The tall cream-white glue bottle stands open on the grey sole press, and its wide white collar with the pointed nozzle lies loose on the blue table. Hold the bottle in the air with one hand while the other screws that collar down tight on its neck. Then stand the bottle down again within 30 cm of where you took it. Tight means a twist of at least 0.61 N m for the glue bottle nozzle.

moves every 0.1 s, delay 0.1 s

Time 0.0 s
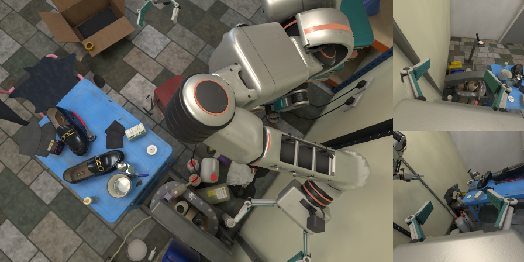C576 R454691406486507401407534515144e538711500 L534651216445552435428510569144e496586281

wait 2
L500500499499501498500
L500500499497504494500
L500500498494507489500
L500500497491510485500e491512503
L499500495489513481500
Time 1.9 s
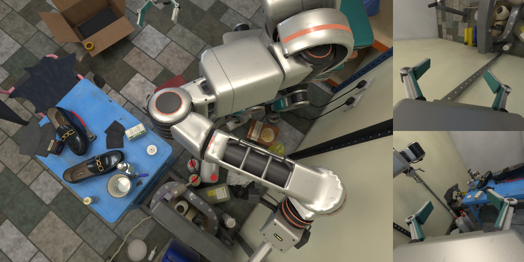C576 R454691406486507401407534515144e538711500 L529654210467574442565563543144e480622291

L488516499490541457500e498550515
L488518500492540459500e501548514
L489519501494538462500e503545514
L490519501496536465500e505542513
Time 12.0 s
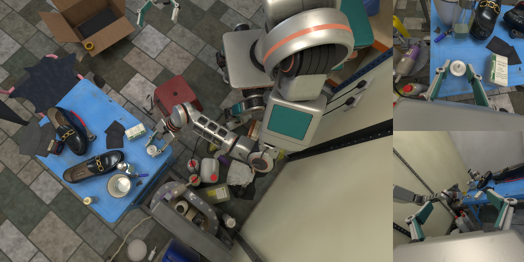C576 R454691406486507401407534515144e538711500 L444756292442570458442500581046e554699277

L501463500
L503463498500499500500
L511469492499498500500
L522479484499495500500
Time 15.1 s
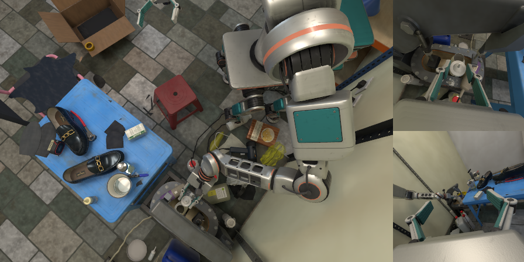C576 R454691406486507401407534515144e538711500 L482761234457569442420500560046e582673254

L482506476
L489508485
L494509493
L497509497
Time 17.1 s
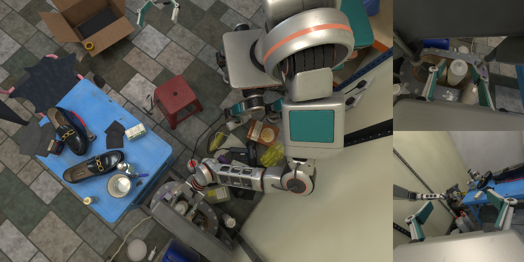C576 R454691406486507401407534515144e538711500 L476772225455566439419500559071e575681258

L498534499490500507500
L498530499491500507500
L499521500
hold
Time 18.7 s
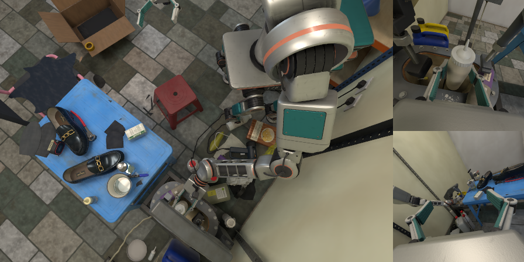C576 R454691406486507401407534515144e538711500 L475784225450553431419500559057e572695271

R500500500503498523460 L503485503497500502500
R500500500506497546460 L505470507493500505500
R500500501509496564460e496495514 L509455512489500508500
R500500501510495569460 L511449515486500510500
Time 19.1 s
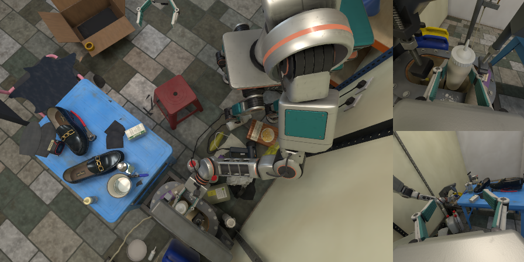C576 R454691406486507401401504514116e538711501 L476779226449549429419500559057e574694271

R500500500510495570464e496495512 L517449518488500509500
R500500499510494567500 L521449521490500507500
R501501496510493549500 L527451526496499503500
R502504491510492529500 L530454532500499500500
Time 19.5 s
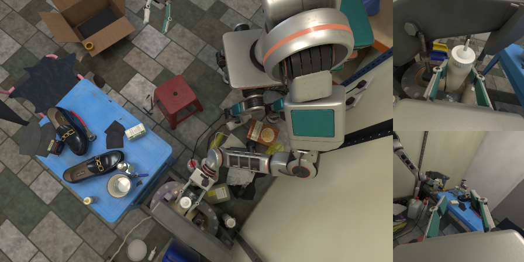C576 R454691406487508401428430504068e536709506 L482762232445535424419500559057e585692271

R503505486513491515500 L529459540505498497500
R505507482515490509500 L525464547507497495500
R505507480517489508500 L516473555508499494500e519501513
R505508479518488508500 L507481561507501495500e511509517
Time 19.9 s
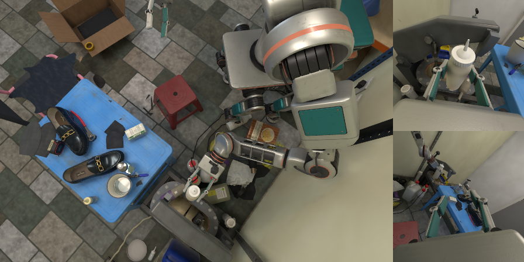C576 R455693401494520402445418486068e527706510 L492748246448542426418500557057e598686271

R505508480519488509500 L498488564505505496500
R505507480519488509500e450481494 L493493566503507497500
R505507480519488509500 L489496567503509498500
R504507479519488509500 L487498567502510499500
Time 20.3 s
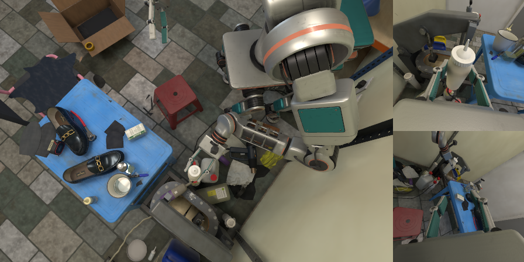C576 R457695394505541409457418461069e511700510 L491744268447549431421501561057e600690277

R504507479519488509500 L485498566502512499500
R505507480519488508500 L485498566502513499500
R505507480518488508500 L484499566502514499500
R504507480518488509500 L483500566502515499500
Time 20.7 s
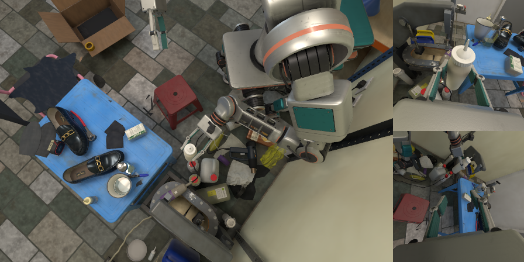C576 R459698387512560421472426439069e495692505 L487744290439551439430501571057e598697285

R504507480518488509500 L482501566501517499500e482512508
R504508480519488509500 L481502565501519499500
R504509480519488509500 L480502564501521499500
R504510480519488509500 L479503564501522499500
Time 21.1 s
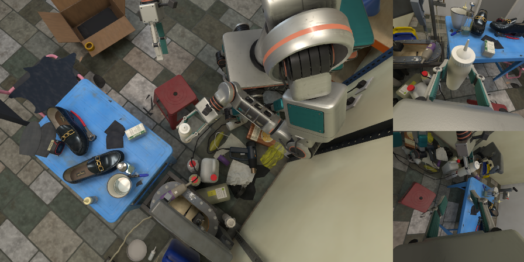C576 R460700380515577438489439422069e480682496 L480744312429552452445501583057e592702289

R504511480519488509500e469468457 L479504563501523499500
R504512480519488509500e474469455 L478505561501524500500
R504514480518488509500 L479505559501524500500
R503516480518488509500 L479505557501524500500
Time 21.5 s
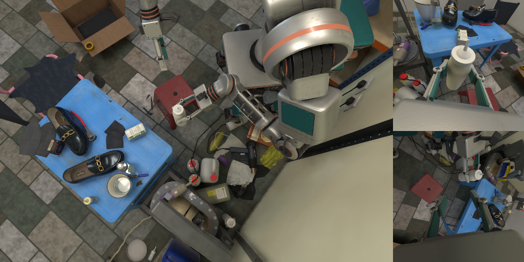C576 R462704373514590458507457410069e469671482 L473745333420553473468500595057e584704289

R504518480518488509500 L480505556501524500500
R503520480518488509500 L480504553501523500500
R504521481518488509500e491464446 L483504546500520500500
R503520481518488509500e496465445 L487503537500516499500
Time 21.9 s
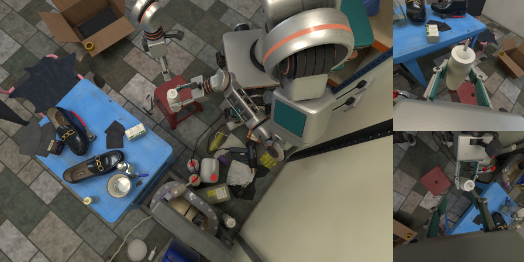C576 R463711366509598480523478405068e463661465 L466747352415552495494500600057e573705288

R502518484516490508500e499466450 L492502523500511499500
R502514487513492507500e502472458
R501509492507495505500e502481474
Re501491488
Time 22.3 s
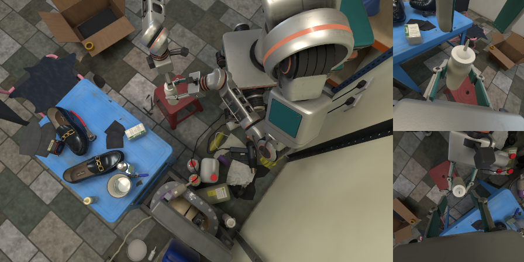C576 R464717361501600499535498406069e463649447 L463748360415553505506500600057e566706287

hold
R500500500500500500500 L500500500
hold
hold
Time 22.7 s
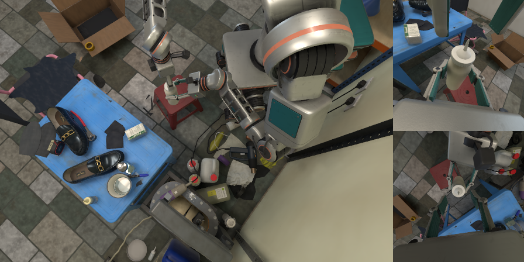C576 R464717360500600500537500407069e463647444 L463748360416553505506500600057e566706287

R500511500500500500497
R500522500
R500529500
R500527499
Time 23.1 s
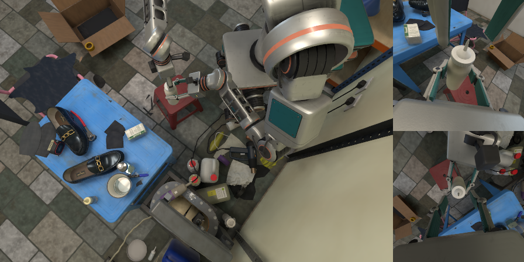C576 R464722360500600500537500407066e463649444 L463748360416553505506500600057e566706287

R500524499
R501521500
R500515500
hold
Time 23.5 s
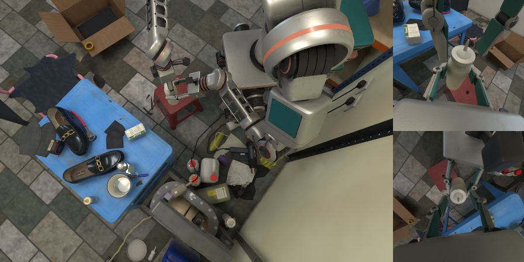C576 R464730360500600500537500407066e465653443 L463748360416553505506500600057e566706287

hold
R500500500500500500460
R500500500500500500460
R500500500500500500460
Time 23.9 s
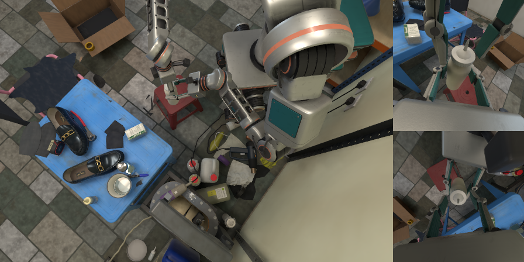C576 R464731360500600500537500407065e465654443 L463748360416553505506500600057e566706287

R500500500500500500460
R500499500500500500490
R500499500500500500490
R500500500500504500490e501505501
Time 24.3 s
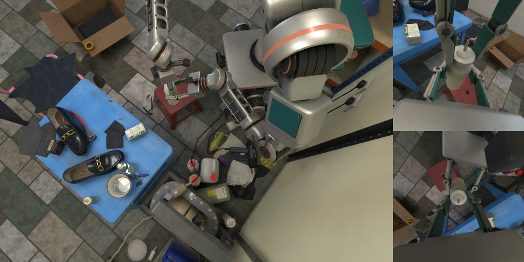C576 R464731360500600500537500407046e465654443 L463748360416553505506500600057e566706287

R500500500500523500500e504511502
R500500500500545500500
R500500500500561500500
R500500500499567500500
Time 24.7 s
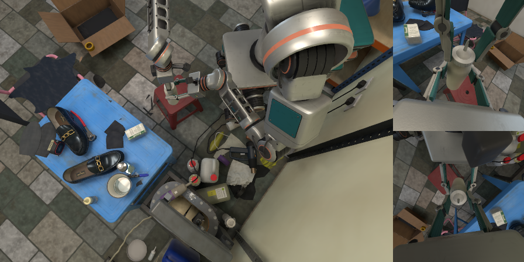C576 R464731360500600500506500400046e466657443 L463747360416553505506500600057e566706287

R500501500499568500500e504510502
R500500500499568500500e502505501
R500500500500568500500e500501500
R500500500500568500500e500500500
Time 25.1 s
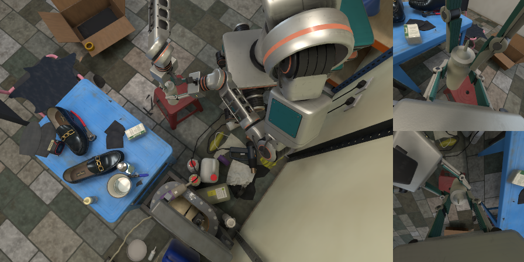C576 R464731360500600500433500425046e468661444 L463747360415553505506500600057e566705287

R500501500500568500500e500501500 L500500500
R500500500500568501500e500501501
R500500500500569501500e500500500
R500500500500569500500e500501501
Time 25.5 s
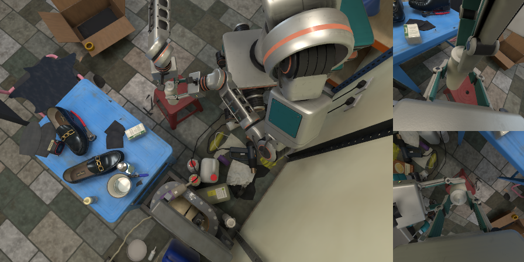C576 R464731360500600500400500495046e468661444 L463748360415553505506500600057e566705287

R500500500500568500500e500501501
R500500500500568500500e500501500
R500501500500568501500e500500500
R500500500500568501500e500500500
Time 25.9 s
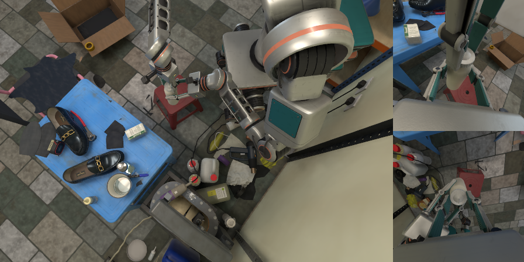C576 R464732360500600500427500568046e468661444 L463748360415553505506500600057e566706287

R500500500500568500500e501501500
R501501500500569500500e500500500
R500501500500569500500e500500499
R500500500500568500500e500501499
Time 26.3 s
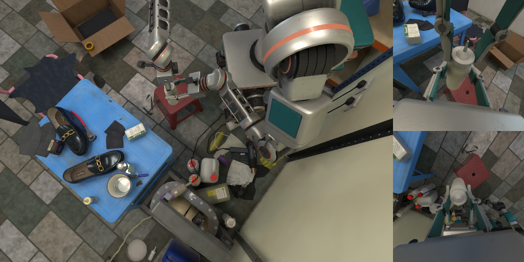C576 R464732360500600500498500600046e468662444 L463748360416553505506500600057e566705287

R500500500500566500500e499498499
R500500500500559500500e497492499
R500500500500551500500e495487499
R500500500500546500500e495486498
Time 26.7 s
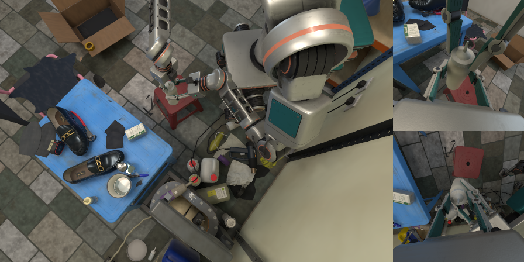C576 R464732360500600500566500575046e468661444 L463748360415553505506500600057e566706287

R501500500500544500500e497492499 L500500500500499500500
R500500500500544500500e498494499
R499500500500542500500
R500500500500529500500
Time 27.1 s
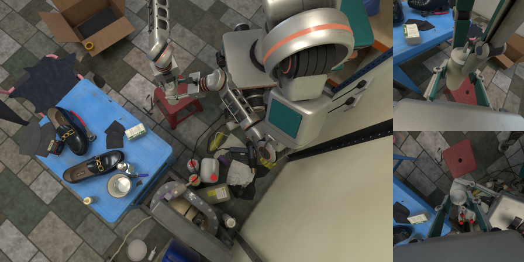C576 R464732360500600500594500534046e467657444 L463748360416553506507500600056e566705286

R499500500500517500500
R499500500
hold
hold
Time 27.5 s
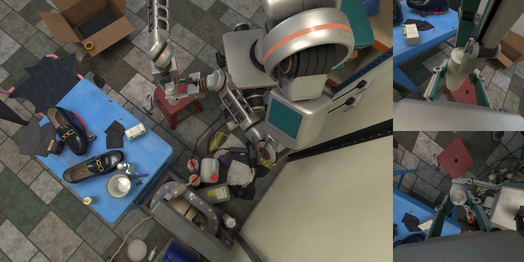C576 R464732360500600500598500518046e467658444 L463748360416553507508500600057e565705285

R499500500500503500524
hold
hold
L501499501
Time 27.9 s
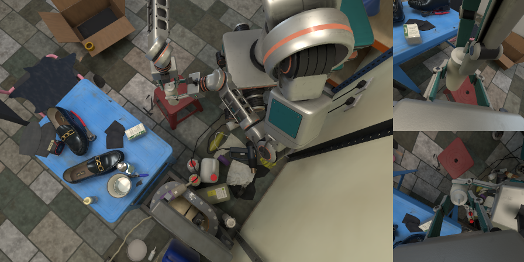C576 R463732360500600500599500516064e467658444 L463748360415553505506500600056e566705286

hold
hold
R501496500
R501480500
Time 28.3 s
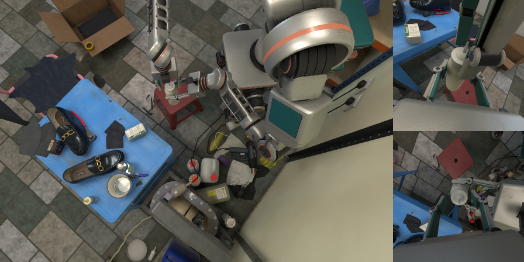C576 R464732360500600500599500515070e467658444 L463748360415553505505500600056e566706287

R503463503500498501500
R509452513500493501500
R516452523500487500500 L501499497500499500500
R519461528500484499500 L506499485500494500500
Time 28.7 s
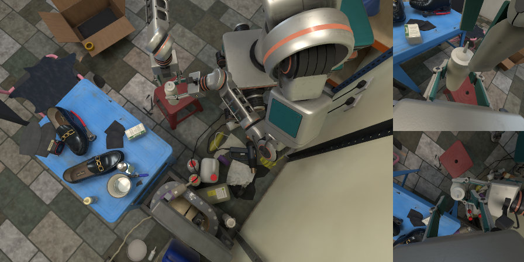C576 R465720362499600500598501519070e464652445 L463747360415553505506500600056e566706287

R518472526501485499500 L511498470500488500500
R512484518501490499500 L516496456500482500500
L518495447500479500500e530497500
L520495443500477500500
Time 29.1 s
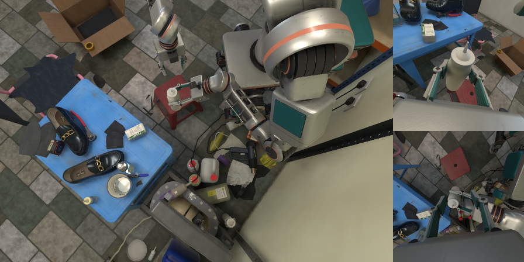C576 R471711370500600499594501534070e460645453 L467747350416553493492500600056e572705287

L521494441499476501500
L521494440499475501500
L522495439499475501500
L522496436499476500500
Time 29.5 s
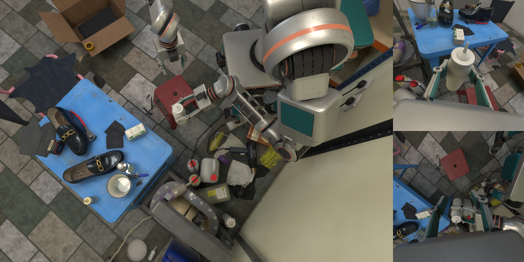C576 R471711370500600500594500535070e460645454 L474745330420553471466500594056e582703287

L522496434499477500500
L521496433499478501500e522491497
L520497433499479501500
L519498432498481501500
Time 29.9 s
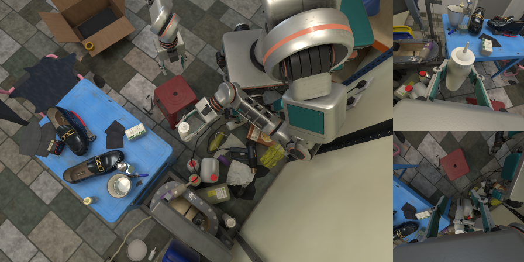C576 R471711370500600500594500535070e460645454 L481744308430553451443500582056e591701288

L518499432498483501500
L517500432498485501500
L516500432498487502500
L514500432498488502500
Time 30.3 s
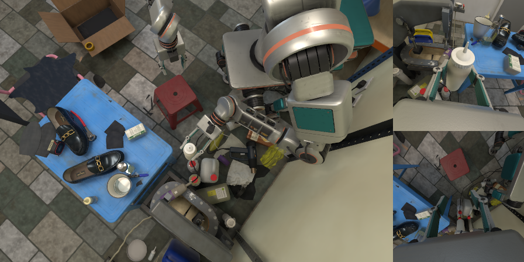C576 R471711370500600500594500535070e460645454 L487744285440551438428500570056e597696284

L514501432497489502500e506480478
L512503432497490502500
L509505433496491503500
L502511434494494504500
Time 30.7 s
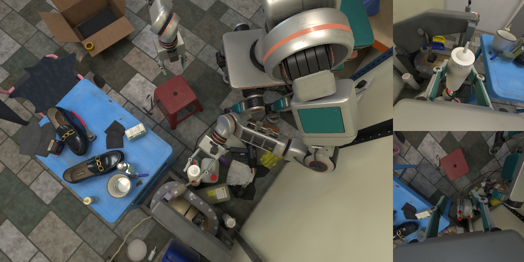C576 R471711370500600500594500535070e460645454 L491745262447548430420500560056e600689276

L495517437492497505500
L486525444491500506500
L479530452492502506500
L473535462494502504500
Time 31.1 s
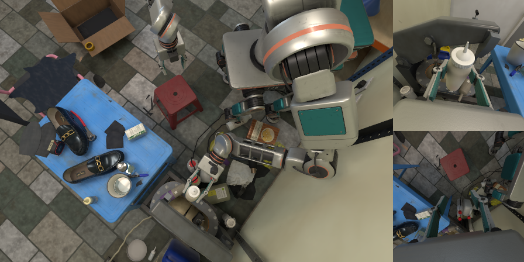C576 R471711370500600500594500535070e460645454 L489751241447537424418500557056e597686271

L471538470
L473541477502501499500
L477543481506501496500
L482543484510501493500
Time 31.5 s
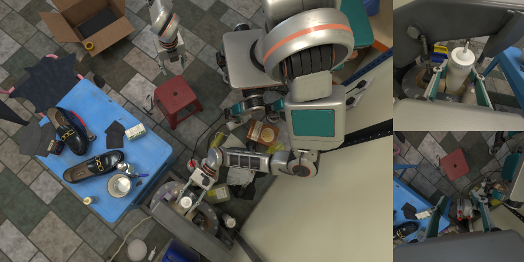C576 R471711370500600500594500535070e460645454 L480764230445534424419500558056e586692272

L486543486512501491500
L490539488512500491500
L492533490510500492500
L495526494507500495500
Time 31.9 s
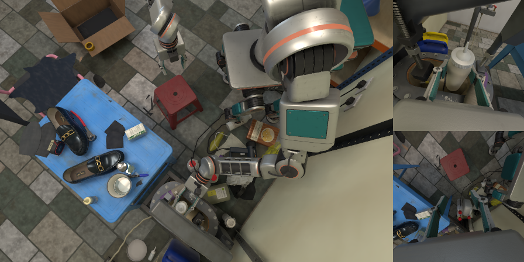C576 R471711370500600500594500535070e460645454 L476778225449548429419500559056e576694271

L497519498
L500511500
hold
hold
